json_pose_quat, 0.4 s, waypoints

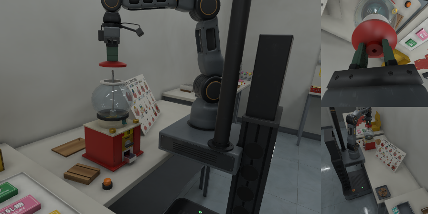R 352 272 409, 0 -1 -100, -69 73 -1, 35. Base. Camera -221 855 464, 50 -82 -29, -85 -53 5
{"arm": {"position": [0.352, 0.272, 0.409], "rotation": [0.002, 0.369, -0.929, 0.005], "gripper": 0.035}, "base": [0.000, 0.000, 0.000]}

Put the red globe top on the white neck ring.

{"arm": {"position": [0.353, 0.274, 0.401], "rotation": [0.001, 0.368, -0.930, 0.003], "gripper": 0.000}}
